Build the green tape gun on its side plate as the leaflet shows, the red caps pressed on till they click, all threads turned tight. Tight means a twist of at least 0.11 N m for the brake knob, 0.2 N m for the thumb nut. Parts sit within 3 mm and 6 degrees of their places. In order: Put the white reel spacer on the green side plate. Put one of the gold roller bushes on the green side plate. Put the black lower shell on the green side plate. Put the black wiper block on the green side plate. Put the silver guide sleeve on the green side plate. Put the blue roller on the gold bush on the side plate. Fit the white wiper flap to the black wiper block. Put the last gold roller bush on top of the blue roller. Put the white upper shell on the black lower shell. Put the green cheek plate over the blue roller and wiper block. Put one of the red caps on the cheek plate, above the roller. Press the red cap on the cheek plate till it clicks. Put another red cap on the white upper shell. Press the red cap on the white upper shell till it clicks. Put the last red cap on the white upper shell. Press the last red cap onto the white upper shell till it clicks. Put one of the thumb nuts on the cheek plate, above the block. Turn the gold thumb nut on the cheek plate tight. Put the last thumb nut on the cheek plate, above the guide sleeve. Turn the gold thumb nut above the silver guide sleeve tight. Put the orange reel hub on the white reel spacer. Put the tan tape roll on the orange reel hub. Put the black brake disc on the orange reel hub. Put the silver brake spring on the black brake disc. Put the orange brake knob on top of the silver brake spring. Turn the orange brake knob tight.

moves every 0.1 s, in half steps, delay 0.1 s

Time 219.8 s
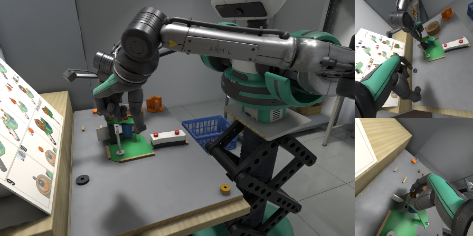C525 R439577431499600500465500594015t522534623i523562625m506565625r490543556l478541551e475511485 L470552363499600500566501425037t515489613i515417614m507456574r490460566l479461560e566515330

R502496498t500499500i500501500m500501500
R502494498t500499500i500502500m500501500
R502490500t500498500i499502500m500502500
R500482500t500498500i499502500m500502500
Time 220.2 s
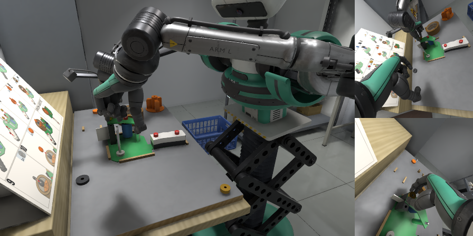C525 R439577431499600500465500594019t521532624i523565625m506567625r490543556l478541551e476511485 L470552363499600500566501425037t515489613i515417614m507456574r490460566l479461560e566515330

R500478500t499492500i500506500m500506500r500499502l500499501
R502486500t497490500i501507500m500506500r500499504l500499503
Rt496491500m500504500r500497505
Rt496495501r500499506l501499506
